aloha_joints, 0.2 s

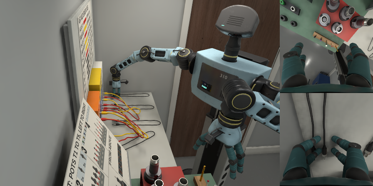R joints 59 81 -123 39 145 -53 -121, 219 -729 814, -2 1 -100, 51 86 0, 25, tips 19 -21 131, 19 20 131, -19 20 130, -19 -21 130. L joints 91 54 -65 97 -86 115 -46, 470 274 1174, 0 0 -100, 0 -100 0, 112, tips 19 66 131, 19 -66 131, -19 -66 131, -19 66 131. Torso joints 760. Base. Camera 952 484 1646, -54 -68 -49, -80 60 5
[1.591, 0.935, -1.140, 1.688, -1.502, 2.013, -0.799, 1.00, 0.019, 0.066, 0.131, 0.019, -0.066, 0.131, -0.019, -0.066, 0.131, -0.019, 0.066, 0.131, 1.031, 1.422, -2.147, 0.678, 2.530, -0.922, -2.106, 0.23, 0.019, -0.021, 0.131, 0.019, 0.020, 0.131, -0.019, 0.020, 0.130, -0.019, -0.021, 0.130, 0.760, 0.000, 0.000, 0.000]

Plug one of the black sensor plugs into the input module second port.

[1.595, 0.924, -1.141, 1.681, -1.502, 2.017, -0.795, 1.00, 0.019, 0.066, 0.131, 0.019, -0.066, 0.131, -0.019, -0.066, 0.131, -0.019, 0.066, 0.131, 0.991, 1.386, -2.152, 0.633, 2.579, -0.937, -2.127, 0.23, 0.019, -0.022, 0.131, 0.019, 0.021, 0.131, -0.019, 0.021, 0.131, -0.019, -0.021, 0.131, 0.759, 0.000, 0.000, 0.000]
